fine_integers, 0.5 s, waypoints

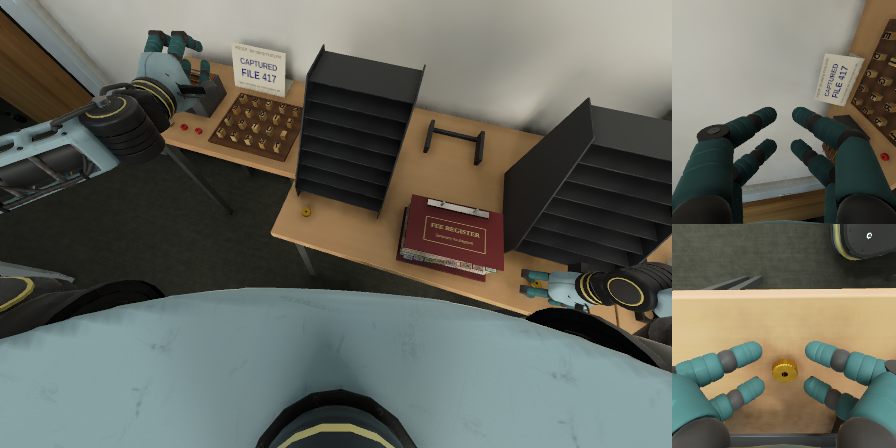R 219 -485 12, 10 -3 -99, 25 97 0, 33, tips 19 -24 109, 19 24 109, -19 25 110, -19 -25 110. L 549 301 333, 99 0 -17, -17 0 -99, 13, tips 19 15 131, 19 -15 131, -19 -15 131, -19 15 131. Base. Head 4 67. Camera 109 3 616, 39 2 -92, 6 -100 0
21927,-48538,1207,3763,30142,-225,3253,1857,-2440,10923,1857,2433,10922,-1857,2528,10956,-1857,-2538,10975,54921,30085,33323,-13391,13317,-11223,1342,1875,1510,13075,1857,-1452,13054,-1857,-1520,13115,-1857,1486,13101,0,0,0,631,11658

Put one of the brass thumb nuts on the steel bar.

22989,-48759,2054,3914,31202,-9,3244,1857,-2444,10917,1857,2424,10984,-1857,2500,10945,-1857,-2510,10964,54999,30061,33282,-13389,13323,-11220,1341,1874,1444,13082,1857,-1406,13049,-1857,-1496,13108,-1857,1441,13114,-7,-2,0,631,11658
